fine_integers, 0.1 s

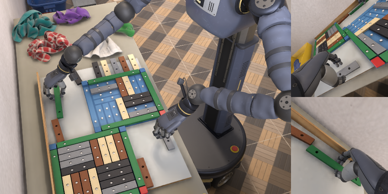R 682 -259 764, -1 0 -100, 95 -30 -1, 20, tips 15 31 124, 23 66 125, 6 65 125, -10 40 64, -21 39 58. L 419 182 789, -2 0 -100, -97 26 2, 36, tips 15 -21 124, 24 -72 126, 6 -73 126, -10 -41 66, -22 -39 60. Base. Camera 909 758 1810, -38 -56 -74, -83 56 0
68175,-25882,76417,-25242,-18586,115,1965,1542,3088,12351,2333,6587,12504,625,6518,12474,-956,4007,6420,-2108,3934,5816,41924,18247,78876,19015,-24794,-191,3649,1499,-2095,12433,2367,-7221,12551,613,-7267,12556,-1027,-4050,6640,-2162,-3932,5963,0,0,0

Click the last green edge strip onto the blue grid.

67948,-25855,76609,-25189,-18565,240,383,1900,6069,11127,2203,5045,12023,511,5049,11855,-956,4006,6128,-2001,3931,5580,41941,18228,78888,19014,-24795,-196,3629,1508,-2109,12433,2369,-7215,12553,590,-7285,12541,-1030,-4051,6651,-2089,-3949,5900,-2,0,1
